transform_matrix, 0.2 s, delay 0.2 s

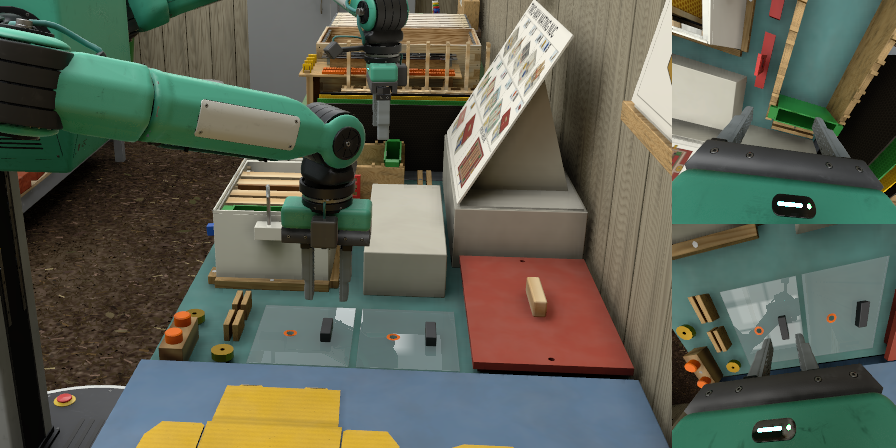R 557 -379 852, -1 1 -100, 100 -1 -1, 34. L 608 160 929, 0 -1 -100, -12 99 -1, 88. Base. Camera 652 -1400 1344, -8 93 -36, 100 8 0
right matrix: 0.009 1.000 -0.010 0.557 1.000 -0.009 0.007 -0.379 0.007 -0.010 -1.000 0.852; gripper: 0.034
left matrix: -0.993 -0.121 0.001 0.608 -0.121 0.993 -0.006 0.160 0.000 -0.006 -1.000 0.929; gripper: 0.088
base: 0.000 0.000 0.000

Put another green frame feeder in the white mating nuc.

right matrix: 0.009 1.000 -0.010 0.557 1.000 -0.009 0.006 -0.378 0.006 -0.010 -1.000 0.852
left matrix: -1.000 -0.004 0.000 0.631 -0.004 1.000 -0.005 0.216 0.000 -0.005 -1.000 0.914
